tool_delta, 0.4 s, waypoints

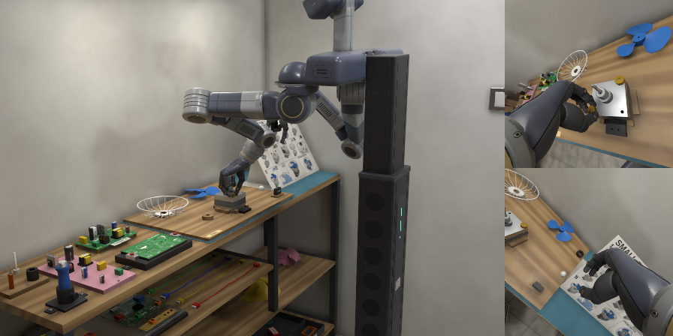R 88 434 2170, 0 100 0, -94 0 35, 29, tips 15 25 124, 24 69 125, 6 69 125, -10 41 66, -21 39 59. L -79 567 1900, 0 100 0, 100 0 -8, 7, tips 22 -36 123, 25 -60 125, 5 -56 123, -9 -41 57, -21 -41 52. Base. Camera 1476, 0 24 97, 100 2 0

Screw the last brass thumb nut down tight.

R500501500500500500501t500500500i500500501m500500500r500500500l499500500 L502499500500500542493t493477490i495516494m501507496r499498499l500499499
